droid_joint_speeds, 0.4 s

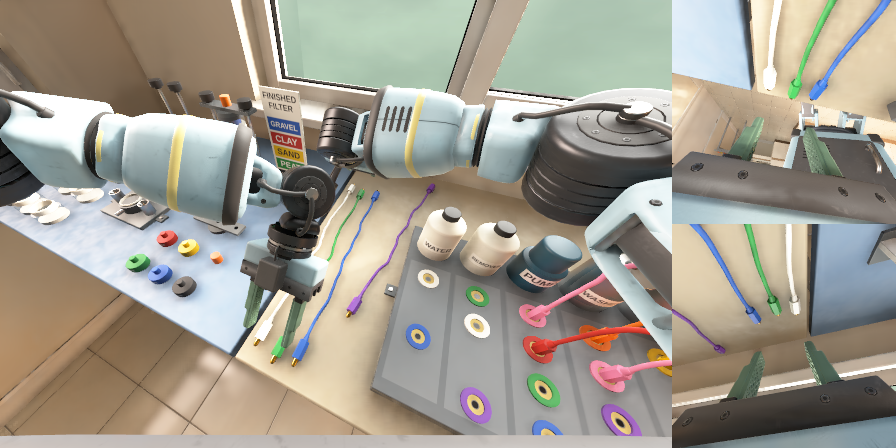R joints 134 4 -110 67 -117 76 -85, 723 -65 100, 62 -29 -73, 42 91 0, 56. L joints 140 17 -114 105 -44 93 52, 336 100 85, -62 27 -73, -40 -92 0, 56. Torso joints 297. Base. Head 0 48. Camera 226 0 436, 67 0 -74, 0 -100 0

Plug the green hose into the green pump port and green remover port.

[-0.11, -0.02, -0.05, -0.03, -0.08, -0.07, 0.07, 0.49, -0.08, -0.02, -0.04, -0.02, -0.08, -0.06, -0.01, 0.49, 0.000, 0.000, 0.000, 0.000, 0.00, 0.00]
